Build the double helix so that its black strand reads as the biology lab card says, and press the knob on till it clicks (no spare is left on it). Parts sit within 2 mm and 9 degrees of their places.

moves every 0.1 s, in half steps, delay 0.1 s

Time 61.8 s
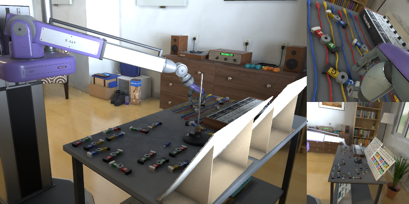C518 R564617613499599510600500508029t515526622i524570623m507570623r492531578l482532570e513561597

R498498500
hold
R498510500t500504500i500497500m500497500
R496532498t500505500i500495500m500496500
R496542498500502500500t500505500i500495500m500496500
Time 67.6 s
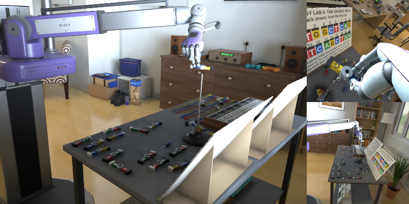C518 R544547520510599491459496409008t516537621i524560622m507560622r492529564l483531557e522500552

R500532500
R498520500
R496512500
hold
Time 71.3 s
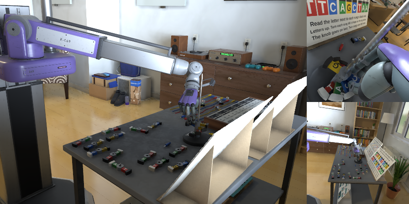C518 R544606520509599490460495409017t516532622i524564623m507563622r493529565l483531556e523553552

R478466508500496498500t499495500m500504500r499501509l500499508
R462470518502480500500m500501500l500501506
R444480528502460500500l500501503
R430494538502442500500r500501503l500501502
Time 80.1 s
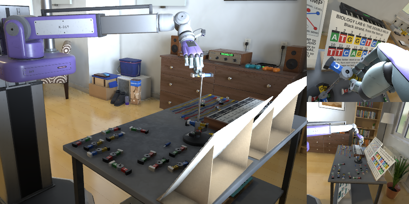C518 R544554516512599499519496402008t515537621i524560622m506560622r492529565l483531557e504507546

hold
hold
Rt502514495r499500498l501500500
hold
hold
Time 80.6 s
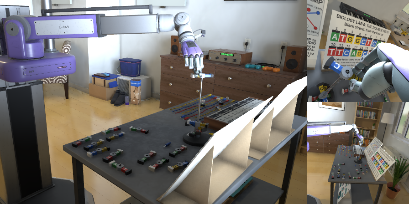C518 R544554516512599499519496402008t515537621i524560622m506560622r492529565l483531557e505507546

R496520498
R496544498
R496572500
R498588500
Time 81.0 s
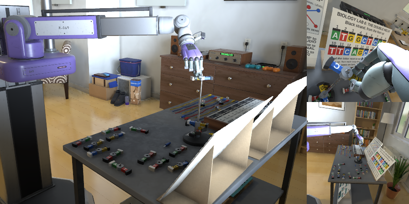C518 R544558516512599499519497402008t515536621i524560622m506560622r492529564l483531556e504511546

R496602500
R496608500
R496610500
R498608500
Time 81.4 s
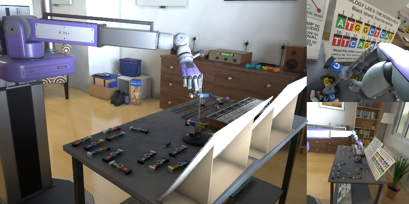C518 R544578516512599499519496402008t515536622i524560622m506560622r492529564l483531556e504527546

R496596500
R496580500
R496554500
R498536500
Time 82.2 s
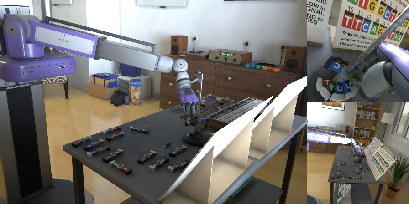C518 R544603516511599499520496402008t515536622i524560622m506559622r492529564l483531556e505549546

hold
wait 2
R498496500t500507498i499496499m500496499r500500499
Rt499500500i500499500m499500500r500499500l500499500
Rt500499500i500501500m500501500r499500500l499500500
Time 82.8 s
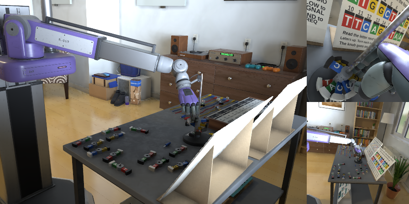C518 R544603516511599499520496402009t515536622i523560622m506560622r492529564l483531556e505549546

Rr500501500l500501500
R496496500t500499500i500501500m500501500r500501500l501501500
R498494500i500501500m500501500l501500500
R496488498t500495500i500505500m500505500l500500501
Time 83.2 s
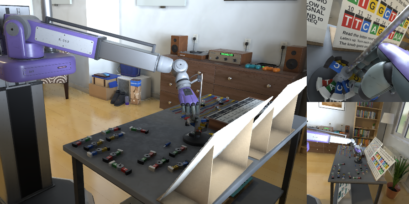C518 R544603516511599499520496402013t515534622i524562623m506561623r492529565l483531556e505549546

R494480498t500491500i500510500m500509500r500501504l500500507
R486470496t500493500i500508500m500507500r500501506l500500505
R476466496500502500500i500504500l500501507
R452472506500510500500i500499500r500500503l501500506
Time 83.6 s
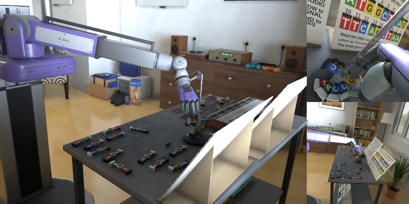C518 R543599516512599499519496402029t515526622i524571623m506570623r492530570l482531561e504547545

R426484518502520500500r499501503l500500506
R404500532502528500500r499501503l500500505
R390514538502530502500r500501503
R386528543502532502500r500501503l501501502
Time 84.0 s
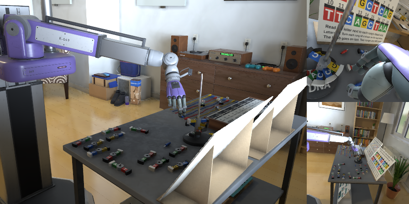C518 R528597519512599498506497400029t515526622i524569623m506570623r491531575l482531568e494543549

R388536548502530502500l501501502
R392542548502530502500r500500502
R392544548502530502500l500501502
R394546548502530502500
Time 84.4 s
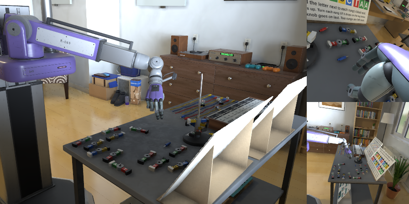C518 R507605528511599497486498401029t515526622i524569623m506570623r492532578l482532570e479548557

R396546548502530500500
R404544544502528500500
R418538536504524502500
R440530526504518502500
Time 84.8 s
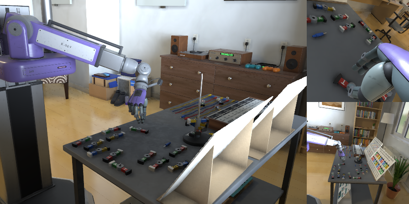C518 R488613537511599495467499406029t515526622i524569623m506570623r492531579l482532571e465555565

R458522518502514502500
R478510510
hold
hold
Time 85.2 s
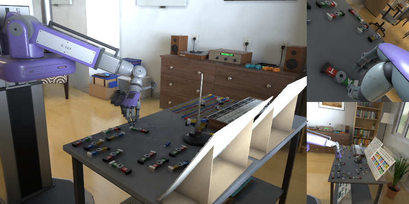C518 R480617540510599496460500408029t515526622i524569623m506570623r492531579l482532571e460558568

hold
hold
hold
R500500498
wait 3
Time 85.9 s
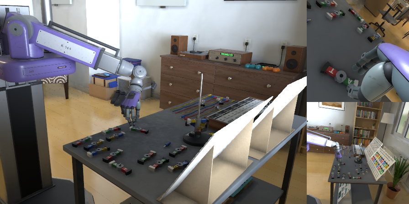C518 R481617540510599496460500408029t515526622i524569623m506570623r492531579l482532571e460558567

R500522498500502500500t500502500i500501500m500499500
R504542498t500505500i500498500m500496500
R504542498t500505500
R502526498t500505500m500496500
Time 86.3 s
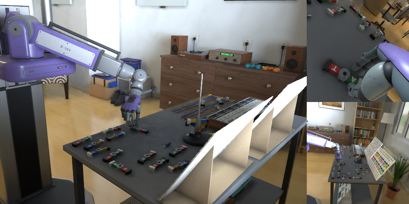C518 R481623540509599496459500409024t515529622i524569623m506567623r492531579l482532571e461562567

Rt500504500i500498500m500496500
R498502500t500504500i500498500m500496500
Rt500504500i500498500m500496500
Rt500504500i500497500m500496500
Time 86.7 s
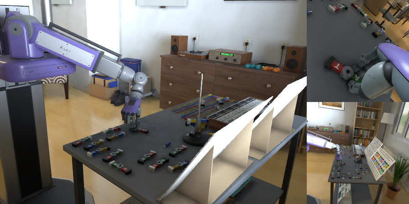C518 R481625540509599496459500409015t515534622i523566623m506563623r492531579l482532571e462565567

Rt500504500m500496500
Rt500499500i500497500m500500501
Ri500497500m500501500
Rt500506498i500500499m500497499r500500499
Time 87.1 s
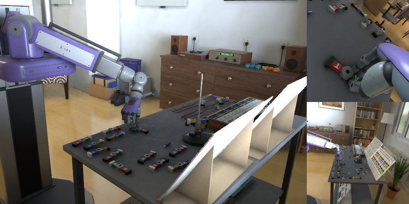C518 R481625540509599496459500409013t515535623i524563623m506561623r492531579l482532571e462565567

Rt501514495i499498499m500494497r500499496l501500497
Rt502519492i499495498m499490496l502499496
Ri499492498r500499496
Rm499490496r500499496l502499496
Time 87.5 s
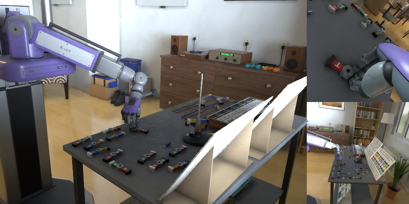C518 R481625540509599496459500409009t516538621i523563622m506561623r492531576l483531567e462565567

Rt501515494r500499496l501499496
R498496498r500499496l501499496
R498490498r500499496l501499496
R500478500t501513495i500495499m500491496r500499496
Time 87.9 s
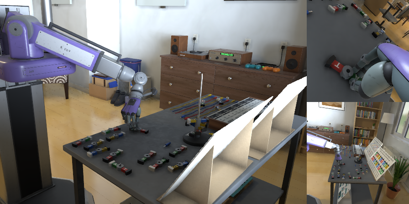C518 R481624540509599496459500409008t516538621i523563622m506561623r492529571l484530562e462565567

R500464500t500510496i500497499m500492497r500499496l500500498
R510446494500492500500r500499496l500501498
R528430486500480500500r500499496
R550414478498466500500r500500496l500501499
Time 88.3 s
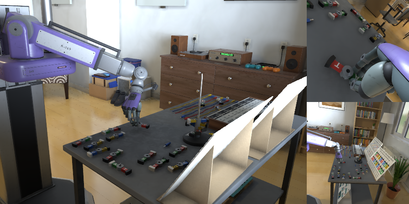C518 R483616539509599496462500407009t516538621i523563622m507561623r492528567l483530558e461559567

R566402472498458498500t501512495i499495499m499491496l500501499
R574394468498454498500t501514494i499494499m499490496
R576392466498454498500t501516494r500501498
R576390466498452498500i500494499
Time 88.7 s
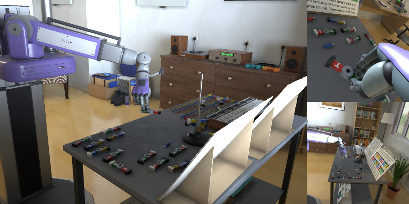C518 R496598534510599498489499401009t516538621i523563622m507561623r492528565l483531557e465545563

R574390466498454498500m499489496
R576388466498454498500m499489495
R576388468498454496500
R576390468498454496500
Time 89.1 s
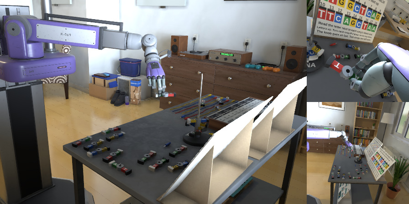C518 R511576528510599501520499402008t516538622i523562622m506561623r492529564l483531557e471527556

R578390466500454496500
R582394462500452496500
R586402460498452496500
R588418458498452496500
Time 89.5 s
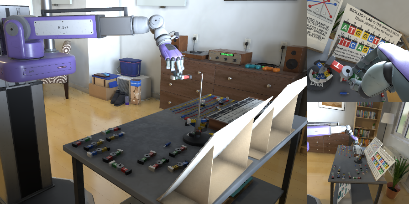C518 R527555522511599504549498413008t516538622i523562622m506560623r492529564l483531557e478510547

R586442458500458496500
R574464462500466496500
R554482470500476498500
R532492480500486498500
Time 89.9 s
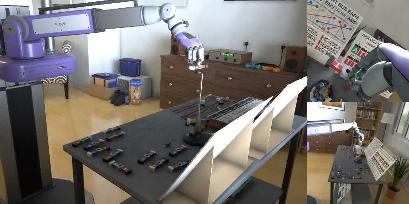C518 R543545515510599506570497429008t516538622i523562622m506560623r492529564l483531557e490500535

R514498492
R502498498500498498500t500510496i500497499m499492496
hold
hold
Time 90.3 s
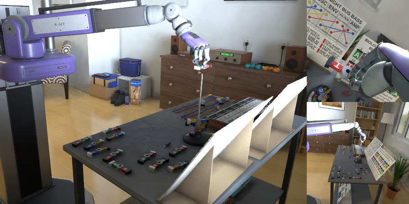C518 R546545513511599507574497432009t515538622i523563622m506561623r492529564l483531557e493499531

Rm500492497
hold
hold
R496498500
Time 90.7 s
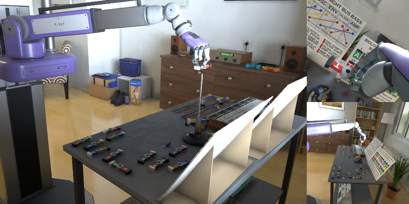C518 R546545513511599507573497432009t515537622i523562622m506561623r492529564l483531557e493499531

hold
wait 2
R496516502500496500500
R496532502498494500500
R496536502
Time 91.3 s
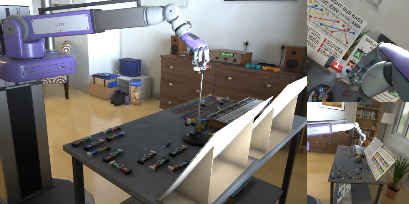C518 R546547513510599507574497433009t515537622i523562622m506561623r492529564l483531557e493500531

R498528500
R496520500
R498512500500500500500
R498504500
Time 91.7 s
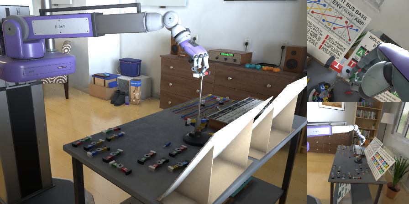C518 R546553513510599506575496434009t515537622i523562622m506561623r492529564l483531557e492506531

R498502500
hold
R498500500
R498500500
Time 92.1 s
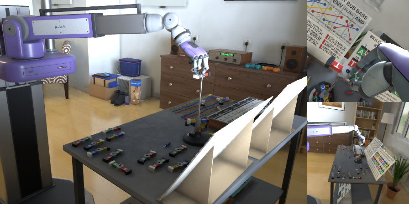C518 R546554513510599506575496434009t515537622i523562622m506561623r492529564l483531557e493507531

R498502500
hold
hold
R496498500
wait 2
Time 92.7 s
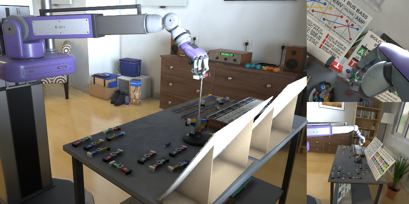C518 R546554513510599506575496434009t515537622i523562622m506561623r492529564l483531557e493507531

R498518500
R498540500
R498566500
R498582500
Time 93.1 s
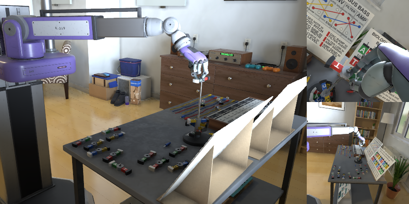C518 R546560513510599506575496434009t515537622i523562622m506561623r492529564l483531557e493511531

R496594500
R496600500m499491496
R496602498
R498600498
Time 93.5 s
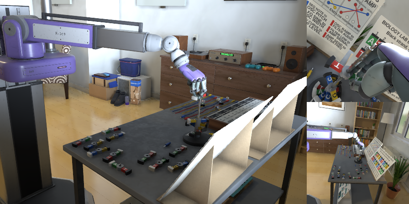C518 R546579513510599506575496434009t515537622i523563622m506561623r492529564l483531557e493526531

R498588500t500513495i499496499m500490495
R498574500t500515494i499495499m500489495
R498552500i499494499m499489495
R496534500t501515494i500495499
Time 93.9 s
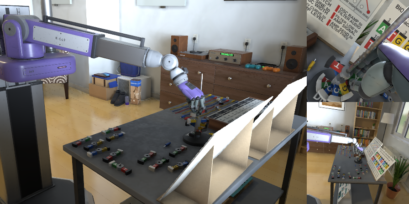C518 R546596513510599506575496434009t515537622i523562622m507560622r492529564l483531557e493541531

R496518500
R498510500
Rt500510496i500498499m500492496
R498498500500498500500
